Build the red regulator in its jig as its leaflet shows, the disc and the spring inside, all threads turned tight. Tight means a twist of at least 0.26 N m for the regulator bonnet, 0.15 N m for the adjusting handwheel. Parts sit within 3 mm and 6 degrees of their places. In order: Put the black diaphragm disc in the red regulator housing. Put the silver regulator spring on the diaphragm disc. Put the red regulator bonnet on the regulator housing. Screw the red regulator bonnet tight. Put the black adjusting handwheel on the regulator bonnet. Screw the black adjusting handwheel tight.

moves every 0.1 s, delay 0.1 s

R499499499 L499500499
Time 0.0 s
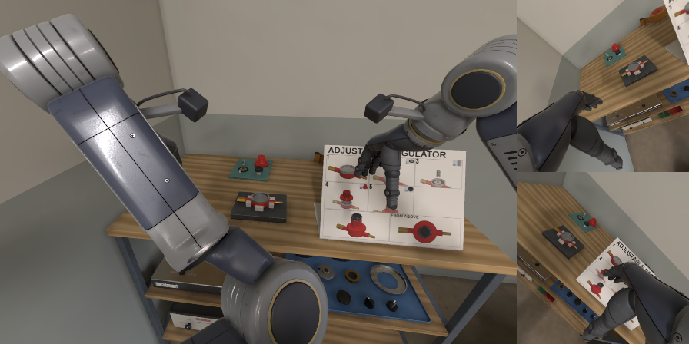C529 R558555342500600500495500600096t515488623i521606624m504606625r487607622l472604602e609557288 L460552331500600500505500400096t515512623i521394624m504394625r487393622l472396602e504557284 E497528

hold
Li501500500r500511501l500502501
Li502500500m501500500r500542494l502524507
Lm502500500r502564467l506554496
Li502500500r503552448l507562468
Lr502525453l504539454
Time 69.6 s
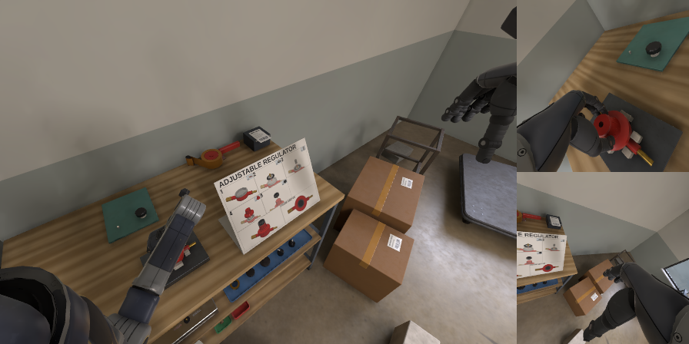C545 R586549325500600500521500598096t515488623i521606624m504606625r487607622l472604602e620556266 L424671335500600500598500519036t515480624i524429625m506428626r490460566l479461560e432631265 E512544

Lt500497500i500501500m500502499
Lt501485497i499506498m500508497r500500498l500500498
Lt502475494i499509497m500512496r500500497
Lt502477494l501500497
L499500498500506500500i499510498m500512496r500500497l501499497
L499500498500523500500r500500497
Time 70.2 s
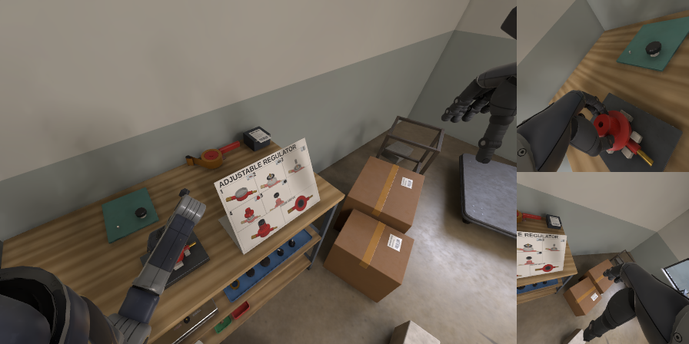C545 R586549325500600500521500598096t515488623i521606624m504606625r487607622l472604602e620556266 L424671335500600500598500518034t516479624i524430625m506429625r491460563l479461557e433631264 E512544

L500500498500538499500l500500498
L501501499500543499500t500475493i498512497m500513496r499500497l500500498
L502500500501541500500t500472491i498514496m499514495l500500498
L502499500501540500500t500469490i498515496m499516495r500499497l500499498
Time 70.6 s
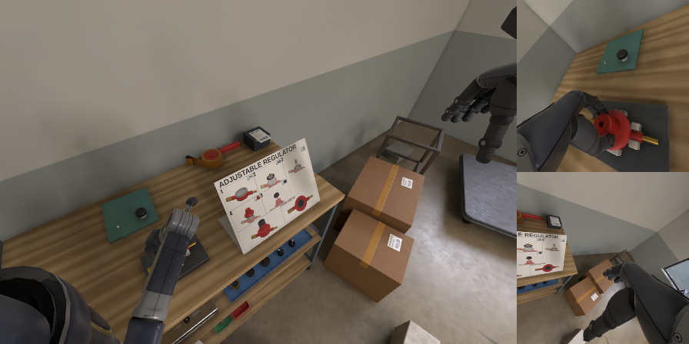C545 R586549325500600500521500598096t515488623i521606624m504606625r487607622l472604602e620556266 L425671335501600499593499463033t517478624i524430625m506429625r490460560l479460554e453635246 E512544

L501500499500540501500l500499498
L501500499501541501500t500470490r500499498
L500500498501541500500
L500500498501542500500t500470490m500516494r499499499l500499499
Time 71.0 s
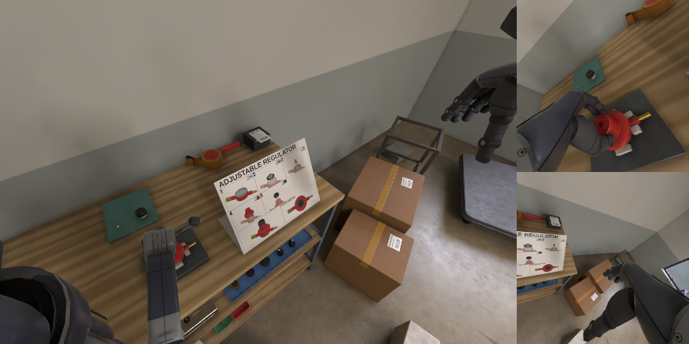C545 R586549326500600500521500598096t515488623i521606624m504606625r487607622l472604602e620556266 L425671335500600499555499416033t516478624i524430625m505429626r490459557l479459552e467632242 E512544

L499500498500543500500
L499500498500547499500
L500500499500552499500t499473492i499514497m500515495r500499499
L500500498500553500500t499470490i498515496m500516494
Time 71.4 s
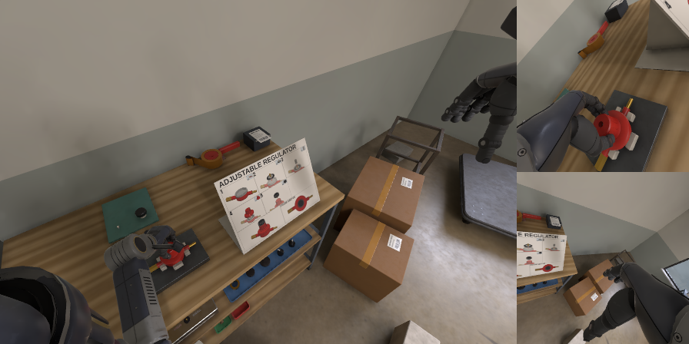C545 R586549326500600500521500598096t515488623i521606624m504606625r487607622l472604602e620556266 L425671335500600500489500401033t516478624i524430625m505429625r490458557l478458551e456634247 E512544

L499500498500553500500e445499522
L499501498500553499500
L498501498499553500500
L499500498499553500500
